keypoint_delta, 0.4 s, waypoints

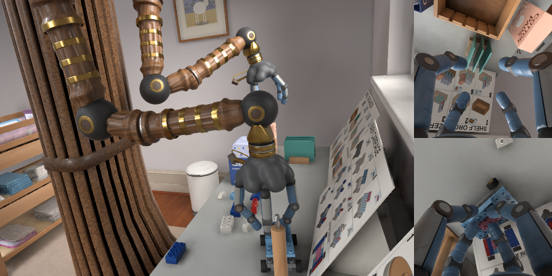R 94 428 645, 0 100 0, 99 0 -16, 30, tips 0 -25 179, 23 0 178, 0 25 179, -23 0 178. L 243 260 1256, 31 95 2, -66 20 73, 80, tips 0 50 179, 50 0 179, 0 -50 179, -50 0 179. Camera 526, -4 29 96, 99 13 0

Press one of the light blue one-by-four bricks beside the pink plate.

R499499500505500500496501501t500500500i506501504m500499500r496502503 L501500499498500504504498498t500500500i500500500m500500500r500500500
